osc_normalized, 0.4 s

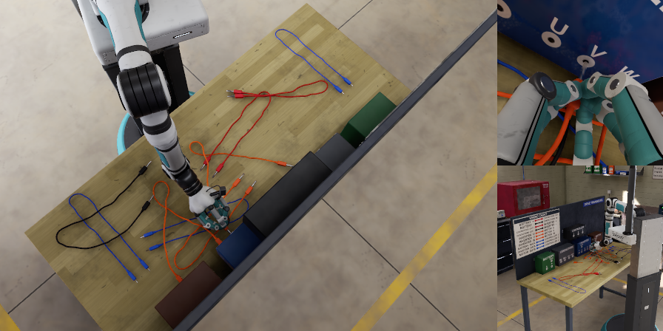R 657 60 56, 80 30 -53, 17 -95 -27, 4, tips 0 -7 143, 9 -2 143, 4 7 143, -4 14 145, -11 -9 145. Base. Camera 868 15 1351, -27 15 -95, 37 93 4

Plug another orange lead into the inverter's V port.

[0.035, 0.015, 0.000, 0.011, -0.007, 0.000, 0.87, 0.000, 0.000, 0.000, 0.000, 0.000, 0.000, 0.000, 0.000, 0.000, 0.000, 0.000, 0.000, 0.000, 0.000, 0.000, 0.000, 0.000, 0.000]
